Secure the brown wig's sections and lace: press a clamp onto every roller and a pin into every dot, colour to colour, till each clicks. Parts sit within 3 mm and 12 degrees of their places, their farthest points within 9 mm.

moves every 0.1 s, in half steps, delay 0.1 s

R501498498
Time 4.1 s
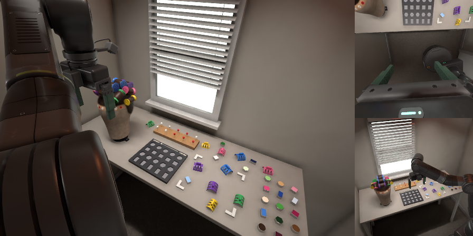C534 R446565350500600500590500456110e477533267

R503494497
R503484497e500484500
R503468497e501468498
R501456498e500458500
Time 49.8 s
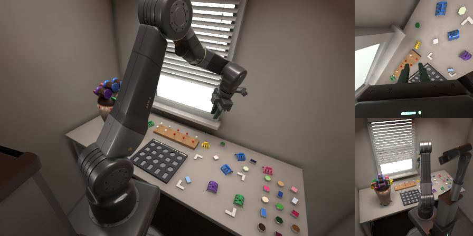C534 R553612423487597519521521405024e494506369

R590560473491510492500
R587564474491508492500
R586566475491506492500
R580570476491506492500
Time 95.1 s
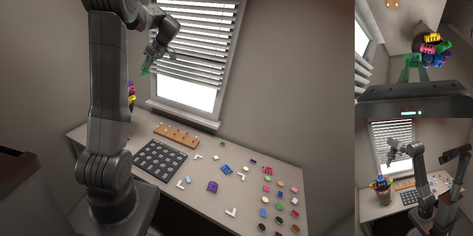C534 R459570460446583510460484410023e461498368

R397500536483498502500
R396510531478500498500
R398520522475500495500
R402534512471500491500
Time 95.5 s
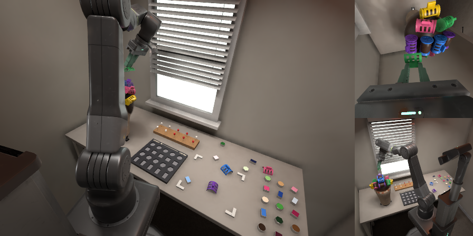C534 R436570469446584498461472412023e454503379

R408546504471502488500
R427552494473500485500
R448552485477498486500
R470540483484500492500
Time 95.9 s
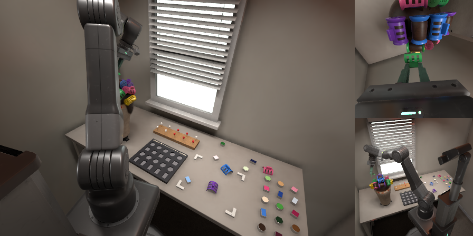C534 R417579470453586479458457420023e445510391

R486526486489500494500
R496512492
hold
hold
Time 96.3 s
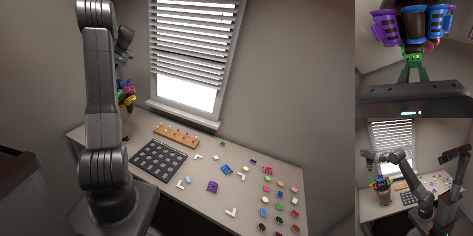C534 R412586468458586471455453424023e441513394

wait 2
R504496495
hold
R504498495
hold
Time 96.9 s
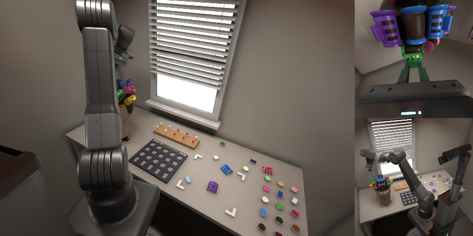C534 R412586468457586471456453424023e441512394

hold
hold
R504504493
R507510488500502503500
R509512486
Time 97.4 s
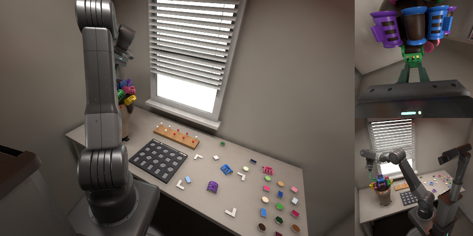C534 R413586467457586471456453424023e441512393

R507510485
R508514484
R510516482
R511514483
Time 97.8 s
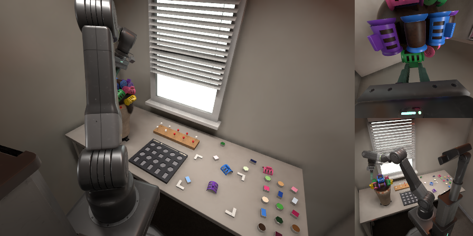C534 R414589465456585472456452424023e443511392

R511520481
R512520479
R511522478
hold
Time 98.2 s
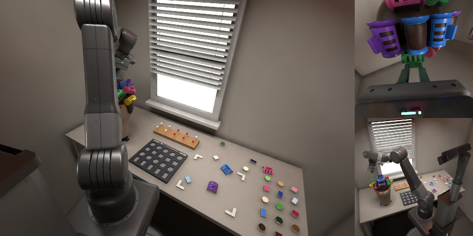C534 R414590465454585474456453424023e443510390

R511520481
R506512487
R502502494
R501496498
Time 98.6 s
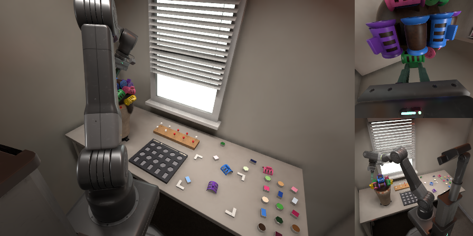C534 R414590465454585474456453424023e443510390

R502492501
R502490501
hold
hold
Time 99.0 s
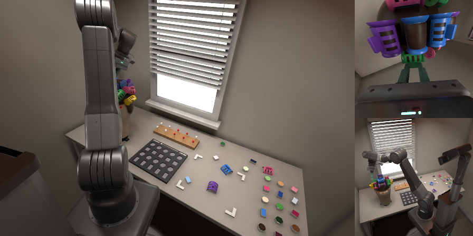C534 R414590465456585472456453424023e443511391

R502490501500500500512
hold
hold
hold
hold
